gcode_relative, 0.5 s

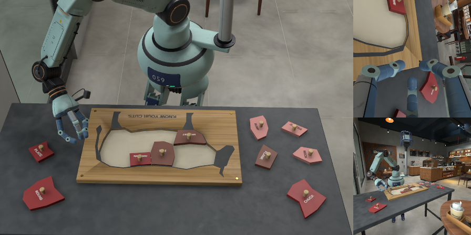R 528 -121 79, 48 65 -58, 87 -29 40, 30, tips 0 -23 147, 19 11 146, -20 12 146. Base. Camera 1291 498 1194, -63 -23 -74, -34 94 0

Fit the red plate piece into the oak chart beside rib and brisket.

G91 G1 X27.1 Y-108.6 Z-8.4 A0.2 B-0.5 C-6.0 S29.9
